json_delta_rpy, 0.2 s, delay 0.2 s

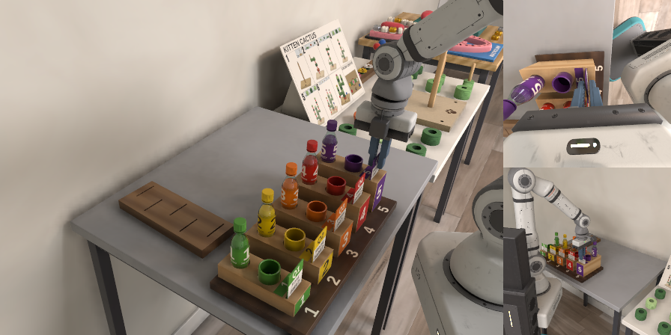R 248 -216 916, 0 -1 -100, -88 48 0, 9. Base. Camera 471 610 1417, 5 -84 -54, -100 -6 1

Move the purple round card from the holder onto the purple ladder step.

{"arm": {"grip": 0.16}}
